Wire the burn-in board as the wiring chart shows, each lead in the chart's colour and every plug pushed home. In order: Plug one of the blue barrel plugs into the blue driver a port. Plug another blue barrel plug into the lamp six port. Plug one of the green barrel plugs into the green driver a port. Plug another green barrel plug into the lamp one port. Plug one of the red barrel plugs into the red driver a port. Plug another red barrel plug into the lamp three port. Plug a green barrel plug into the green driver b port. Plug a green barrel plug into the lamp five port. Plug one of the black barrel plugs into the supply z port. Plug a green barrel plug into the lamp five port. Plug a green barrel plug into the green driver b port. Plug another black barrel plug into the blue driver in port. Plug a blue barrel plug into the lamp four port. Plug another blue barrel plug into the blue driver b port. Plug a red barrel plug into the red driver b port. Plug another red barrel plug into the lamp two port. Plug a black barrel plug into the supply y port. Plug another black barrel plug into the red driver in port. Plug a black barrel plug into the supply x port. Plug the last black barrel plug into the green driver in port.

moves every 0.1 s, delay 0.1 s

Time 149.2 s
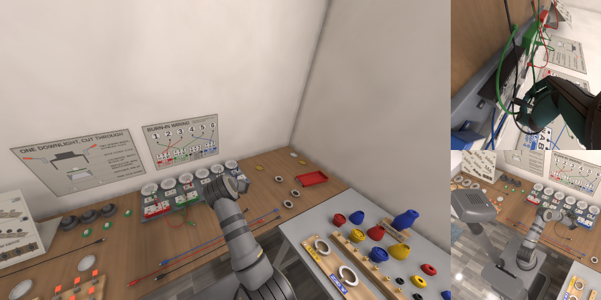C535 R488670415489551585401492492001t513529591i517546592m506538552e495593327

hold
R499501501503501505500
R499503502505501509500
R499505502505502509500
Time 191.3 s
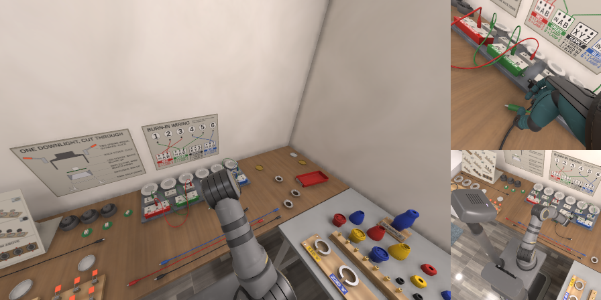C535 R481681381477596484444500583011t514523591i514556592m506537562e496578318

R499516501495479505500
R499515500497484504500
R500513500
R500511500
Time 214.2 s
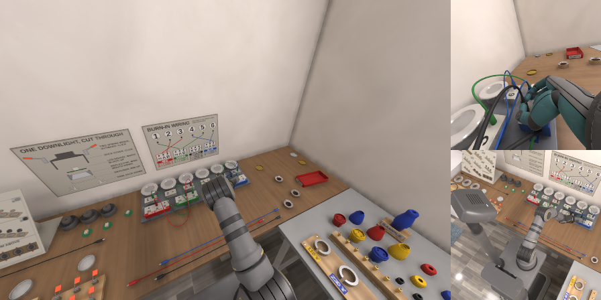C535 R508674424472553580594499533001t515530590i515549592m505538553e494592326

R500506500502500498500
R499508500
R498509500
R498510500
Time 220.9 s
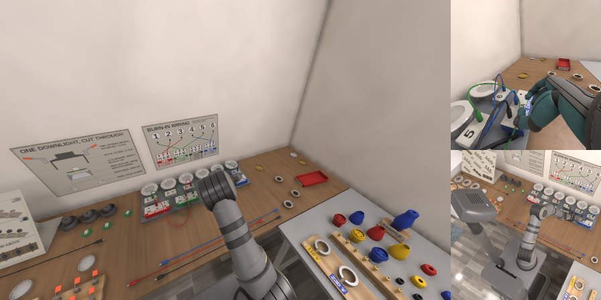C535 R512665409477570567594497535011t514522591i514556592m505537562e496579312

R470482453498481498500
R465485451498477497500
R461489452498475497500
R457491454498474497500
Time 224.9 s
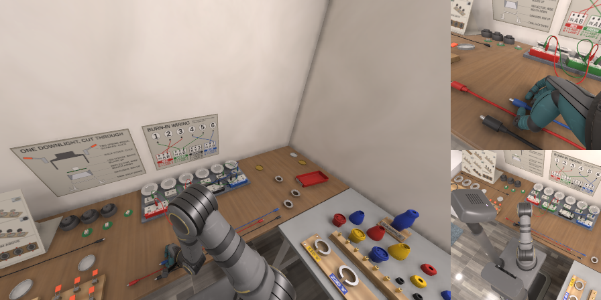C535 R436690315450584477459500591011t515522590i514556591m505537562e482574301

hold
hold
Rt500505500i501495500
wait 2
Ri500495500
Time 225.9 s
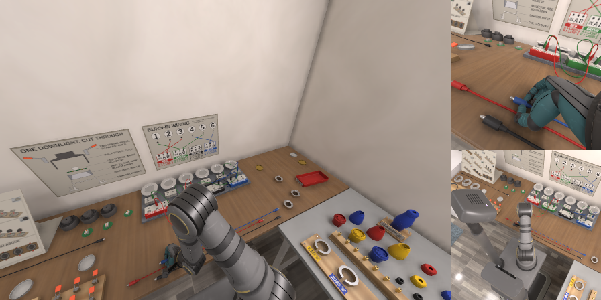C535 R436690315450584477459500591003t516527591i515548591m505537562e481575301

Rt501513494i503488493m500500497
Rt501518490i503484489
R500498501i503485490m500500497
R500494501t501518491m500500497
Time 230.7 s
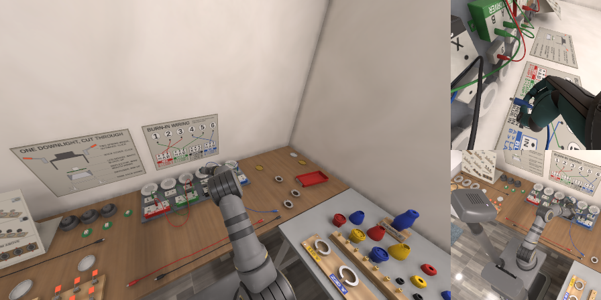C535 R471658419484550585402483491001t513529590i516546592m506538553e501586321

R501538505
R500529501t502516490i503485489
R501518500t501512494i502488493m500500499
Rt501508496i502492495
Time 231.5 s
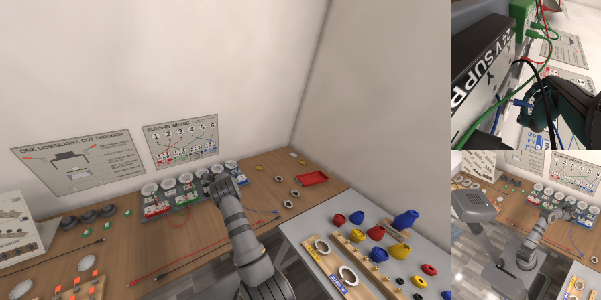C535 R470670425485550585402483492001t512528590i517546592m506538552e499597330

hold
R499503499500500501500
R498506498500500502500
R498508498
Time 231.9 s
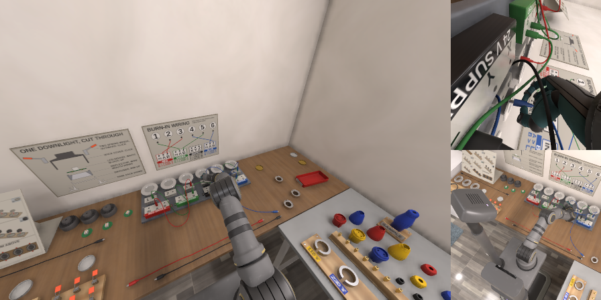C535 R470671425484550585402483492001t512528590i518546592m506538552e499597330

R499508499500500502500
R500507500
R501506500
R501505500
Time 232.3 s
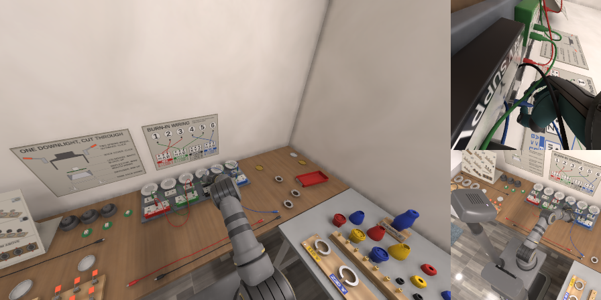C535 R469673425483550585402481492001t512528590i518546592m506538552e499599331

R501504500
R501504500t503509495i499492495m500500501
Rt504511494i500490494
Rt504513493i501488493
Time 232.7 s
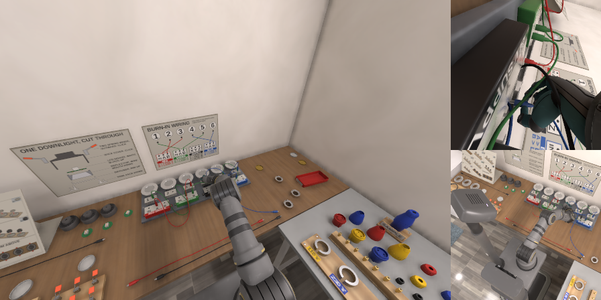C535 R469674425483549585402481492001t511528590i516546591m506538552e500600332

Rt505515492i503487492
Rt505517490i503485490
Rt505518489i503484489
Rt506520488i504483487
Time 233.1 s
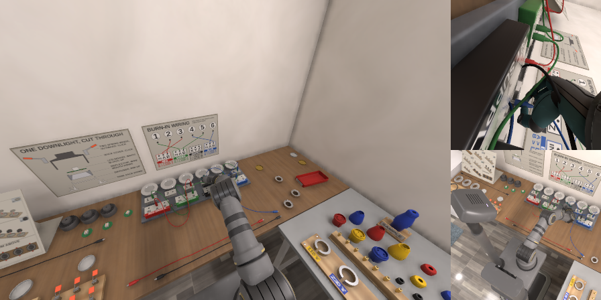C535 R471676421483549585402481492001t511528590i516546591m506538553e502602328

R501502500499500497500t506521487i504482486
R502502500498499494500
R502503500497499492500
R503503500496499492500
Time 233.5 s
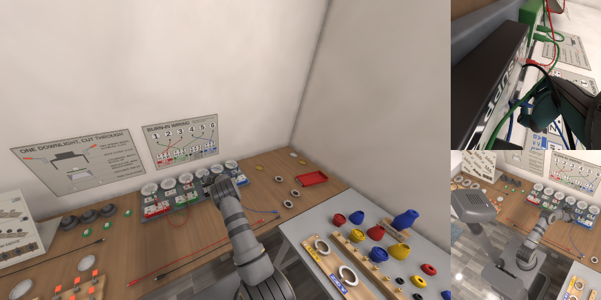C535 R471676421484551585402484491001t511528590i516546591m506538553e502601328

R503504500497500494500
R504506500
R504508500
R504509501
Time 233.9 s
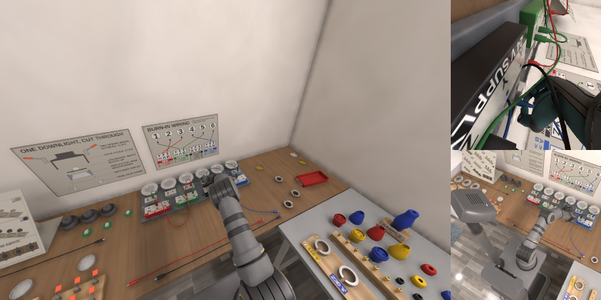C535 R470675425487554583401489492000t511529590i516546591m506538553e499599331

R504510501
R504511500
R504512500
R504513500
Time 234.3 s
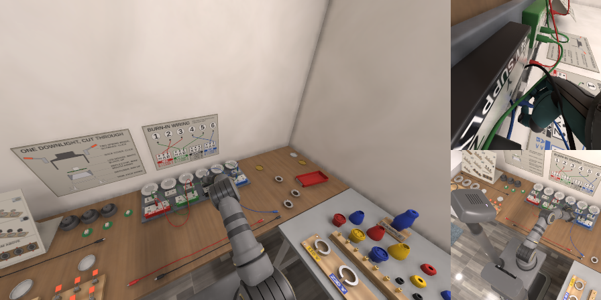C535 R470676425487554583401489492000t511529590i516546591m506538553e499600331

R504511501
R504509500
R503507500
R503504500
hold
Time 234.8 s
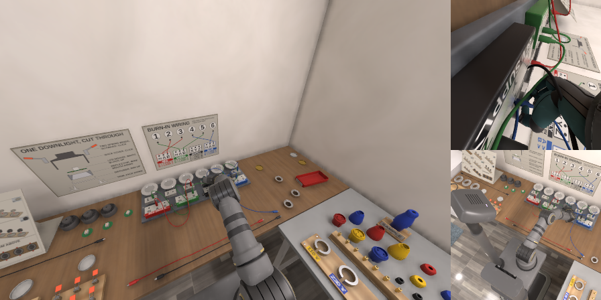C535 R470677425487554583401489492000t510530589i516547591m506538553e499600332

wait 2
R502502500t505515492i503485490
R501501500t502506498i501494497
R500500500t500499500i500501500
R500498499t500499500
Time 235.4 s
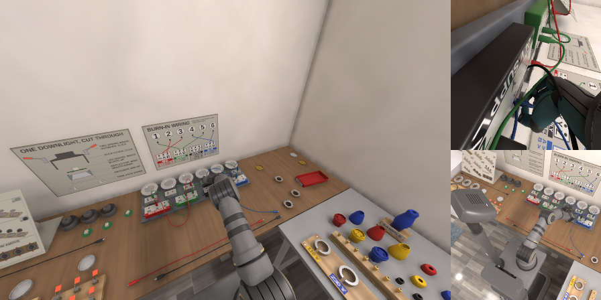C535 R470676425487554583401489492000t511529590i516547592m506538553e499600331

R501490495t500498499i500502500
R502479488t500498499i500502500
R504464481t500494501i499506500m500500501
R506453475500501500500t502495501i499507500m500499505
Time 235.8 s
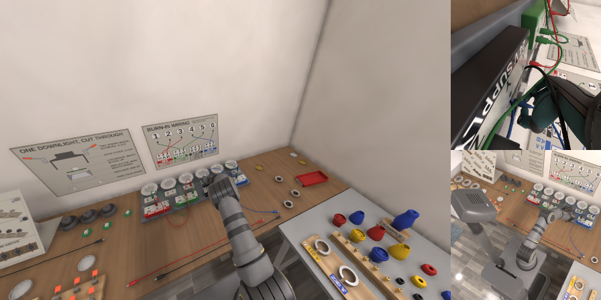C535 R472676419487554583401490492004t510527589i515549592m506538553e501598326

R509447472499505500500t503497501m500498506e498446468
R514446469497510501500t503500500m500499506e500444461
R522451467495516502500m500500505
R530459466494521503500t501501500
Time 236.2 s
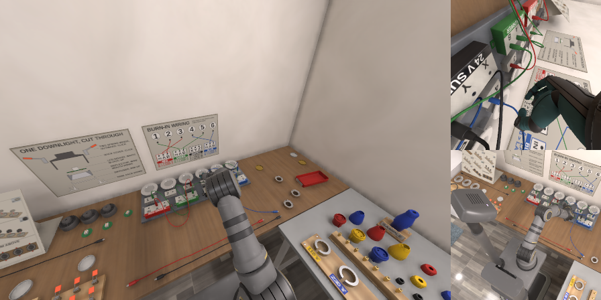C535 R474661411491555583401490495011t513522590i514556592m506536559e500583317

R539469467493523504500t501500500
R546479468493524504500
R552488471492525504500
R555495474492525503500
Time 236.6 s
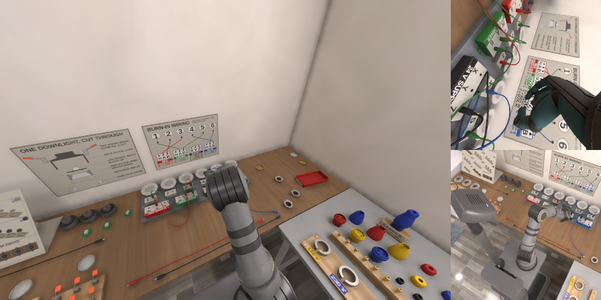C535 R483648405507560580403486519011t514523590i514556592m506537562e501567309

R557501477492525503500
R558504479493525503500
R559507480493525503500
R559509481493525503500
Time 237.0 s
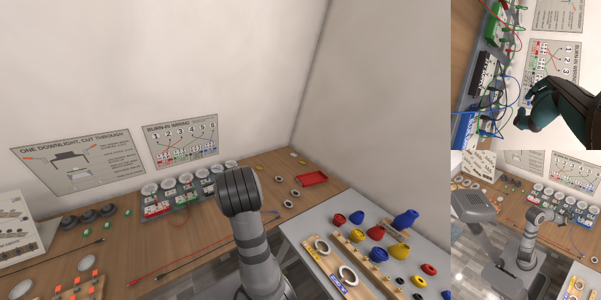C535 R501647397525566571412485545011t514523590i514556592m506537562e506561301

R558511482493525503500
R558513483493525503500
R557514484493525503500
R558516484493525503500
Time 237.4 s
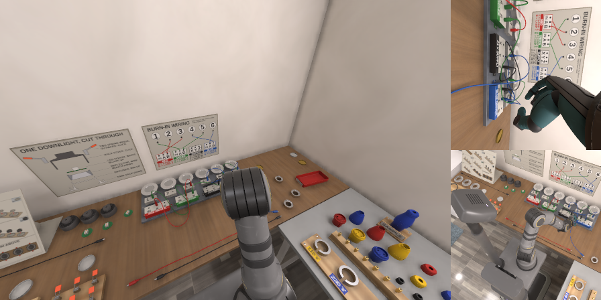C535 R520651391539572557427487567011t514523590i514556592m506537562e509559299

R557517484493525503500
R557519484493525504500
R555521484493525504500
R554524484493525503500
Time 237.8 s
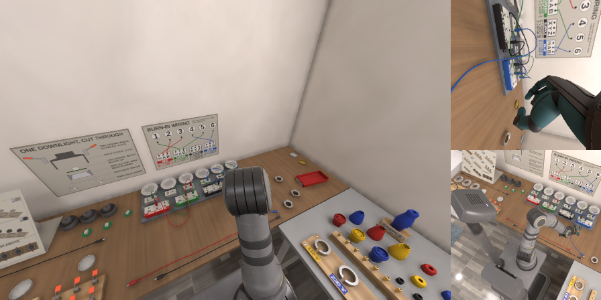C535 R540658381549577540448490585011t514523590i514556592m506537562e512561297

R552527484493525503500
R550530484493525503500
R546535484493523503500
R541539484494520502500
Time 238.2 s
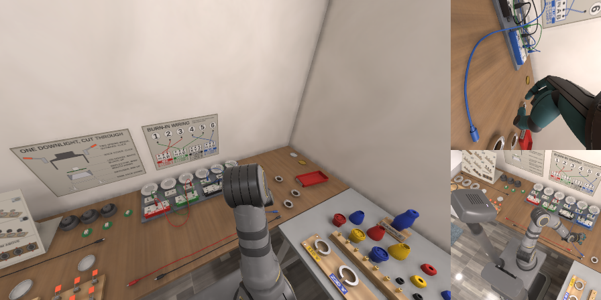C535 R554664379554582519473495596011t514523590i514556592m506537562e510563308

R531540487496514502500
R522537490e500528530
R513531494
R507525497
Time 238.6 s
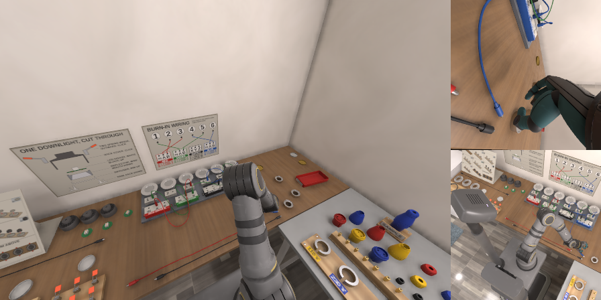C535 R568678371554584505490500600011t514523590i514556592m506537562e512573314

R503516499
hold
hold
hold
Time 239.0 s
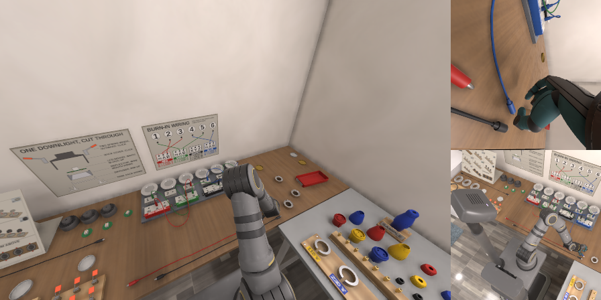C535 R569684370554584505491500600011t514523590i514556592m506537562e512578319

hold
R500503499500505500500
R501507498500509499500
R501510497500514499500
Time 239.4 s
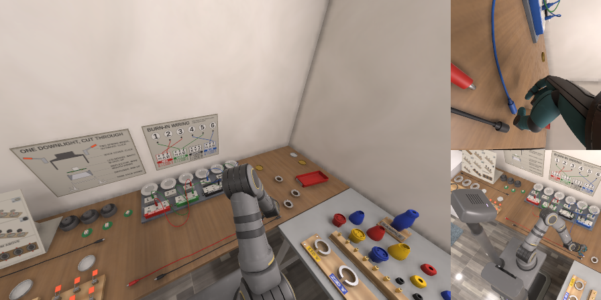C535 R569685370554584504493500600011t514523590i514556592m506537562e512579319

R501511497500514500500
R500510497500511500500
R500511498
R500510499
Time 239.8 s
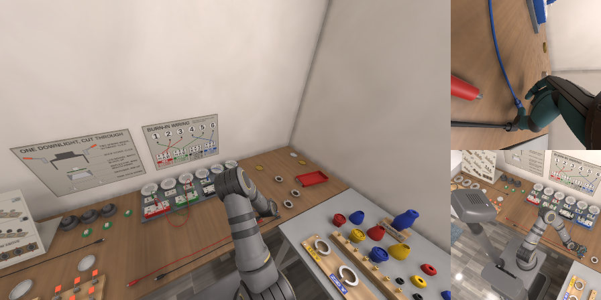C535 R570688369554584496507500600011t514523590i514556592m506537562e507583321

R500510500
hold
hold
hold
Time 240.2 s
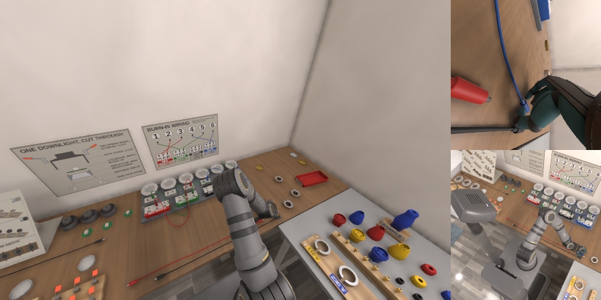C535 R570691368555584496508500600011t514523590i514556591m506537562e505586322

hold
Rt501505500i501495500
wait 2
Ri500496500
Ri500496501
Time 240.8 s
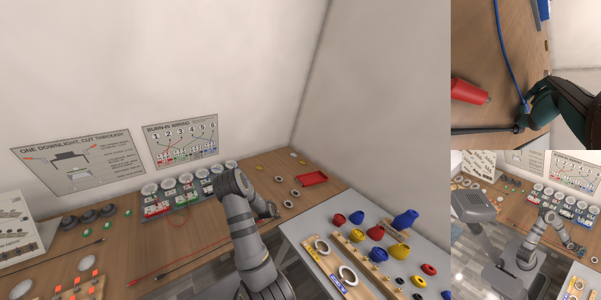C535 R567689372555584496509500600005t514527590i515552591m506537562e503585326

Ri500496501
Rt500502501i500496501
Rt500501500i501495500
Rt500502499i500497499
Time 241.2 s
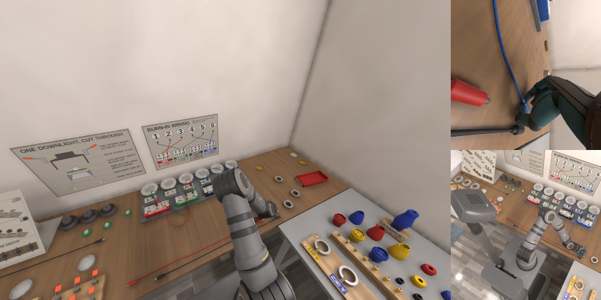C535 R567689372555584496509499600003t514528591i515549592m506537562e503584326

Rt501509495i502491495m500500498
Rt502515491i503486491m500500497
Rt502516491i503485490
R500500499t502517491i503484490m500500497
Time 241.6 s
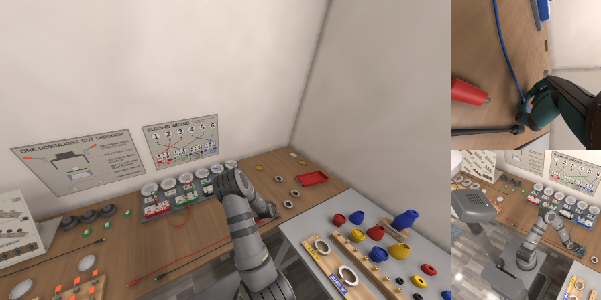C535 R570691369555584496508499600001t515529589i516549591m506537560e505586322

R500495499
R500489499m500500497
R500482500i503483489
R500476500t502512493i502486492m500500497
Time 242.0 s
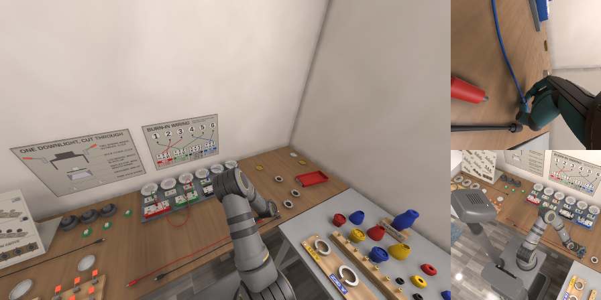C535 R570689368555584496508500600000t514530590i516549592m506537557e505585321

R500471500t501508496i501491495
R501474500t501507496i501492495m500500498
R500482500m500501498
hold
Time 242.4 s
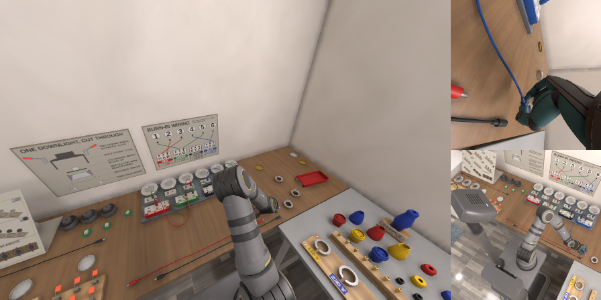C535 R570681368555584496508500600001t514529590i515548592m506537554e506579317

hold
hold
hold
R500489502502502506500
R499478504505504512500
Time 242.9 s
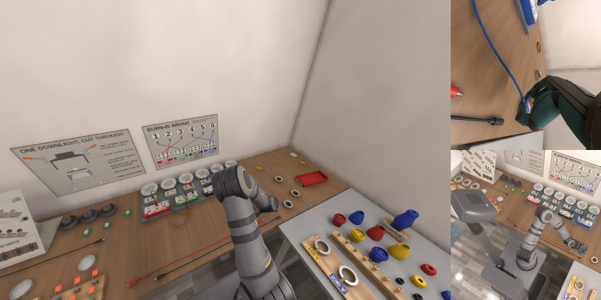C535 R570680368555584496508500600002t515529590i515548592m506538553e506577316

R497468509507506518500
R494464513509507521500
R491463519509507522500
R489465524509508522500
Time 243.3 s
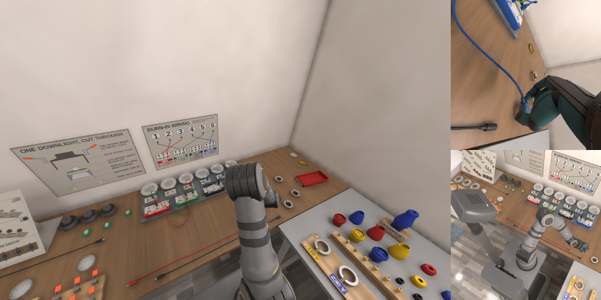C535 R568673370541591498514496599002t515529590i515548592m506538553e516568309

R487468527509508522500t502509496i502491495
R485471530510508523500t502511494i502489493
R483474532510507523500t502509496i502491495
R482477534510507523500t502511495i501489493
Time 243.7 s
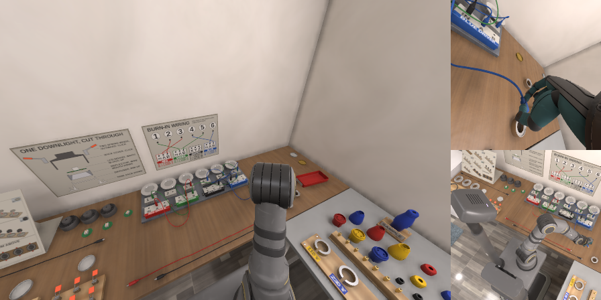C535 R563663378518598505524491597001t515529590i517548592m506538553e528562302

R481480535510507523500t502513494i500488492
R480482535510508523500t502514492i501486490
R479484535511508523500t502517490i504485489
R478486536511508524500i504484489
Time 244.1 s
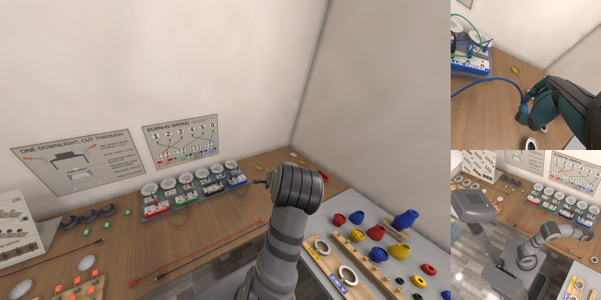C535 R557657389495599515534488593001t515529590i515548592m506538553e538562299

R477488536511507524500
R477490536510507524500
R476491536510507523500
R476493536510508523500
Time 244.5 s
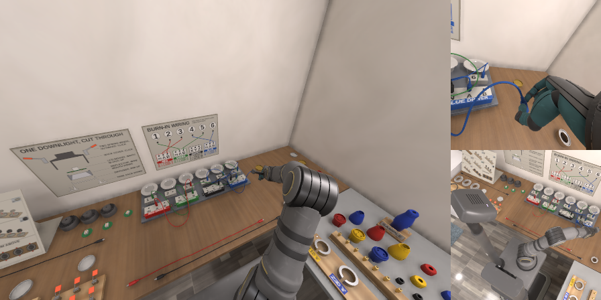C535 R549652400473592526545488589002t516529590i515548592m506538553e547566301

R475495536510508523500
R475497535510508523500
R474499535510507523500
R474502534510507523500
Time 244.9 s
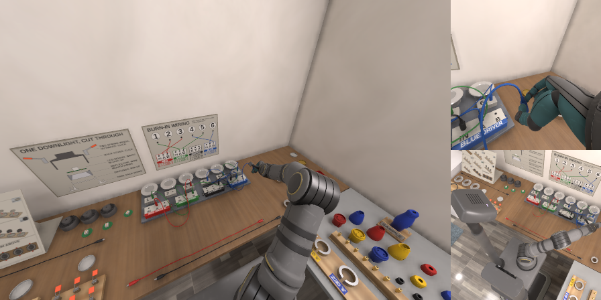C535 R541650412454580538554491583002t516529590i515548592m506538553e552572306

R474508533510508523500
R474516531510507521500
R477531526507506516500
R481545520
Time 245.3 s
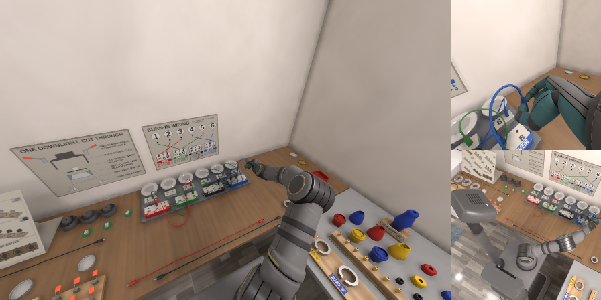C535 R532651423440562550562497578002t516529590i515548592m506538553e557582313

R488549512
R493547506
R497537502
R498528501t501514492i503487491
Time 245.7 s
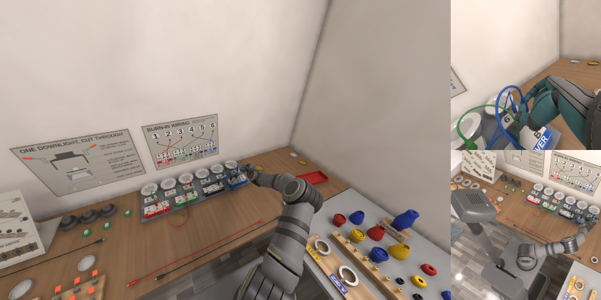C535 R528665428437555554565500576002t516529590i515548592m506538553e559596320

R499517500t500509495i502491494m500500499
Rt500508496i502493495
hold
hold
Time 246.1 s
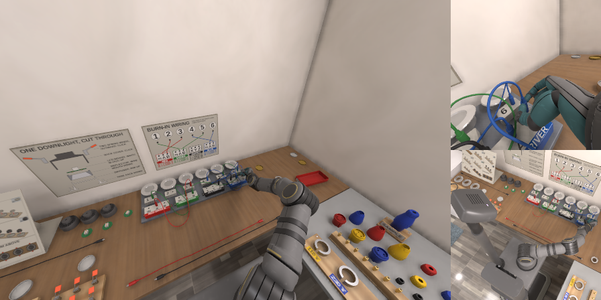C535 R527672428437555554565500576002t516529590i516548592m506538552e559601322

hold
R500500500
hold
hold
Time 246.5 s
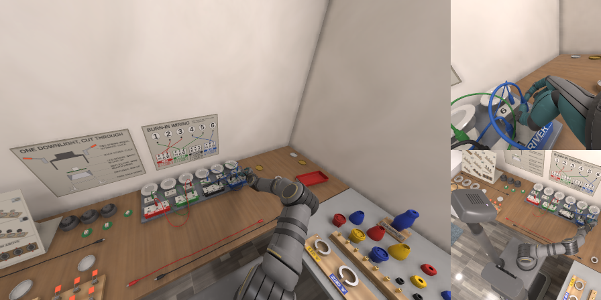C535 R527672428437555554565500576001t515529590i517548591m506538552e559601322

hold
hold
hold
R500503500
R500507499500499499500
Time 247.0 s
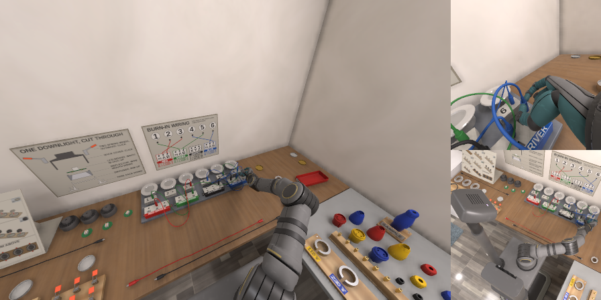C535 R527672428437555554565500576001t515529590i517548591m506538552e559601322

R500509499
R500509499
R500507500
R500506500
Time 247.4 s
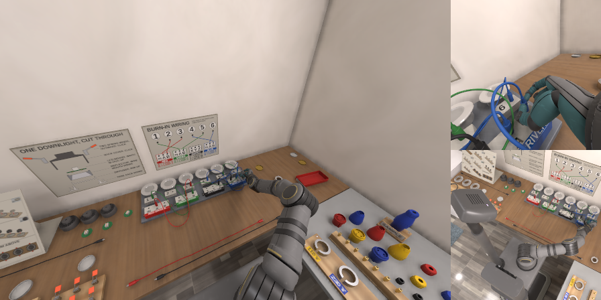C535 R527675428437556553564499577001t515529590i517548591m506538552e560603322

R500505500
R499505500
Rt501509496i500492495m500500501
Rt502510495i501490494
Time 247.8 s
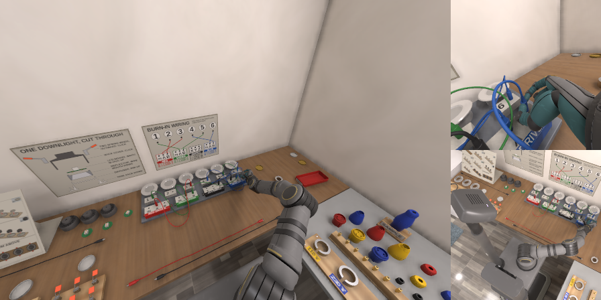C535 R528676428437556554564499577002t515529590i517548591m506538552e560604322

Rt502512494i502488493
Rt501514493i501487492
Rt501516492i501486491
Rt502517490i503484489
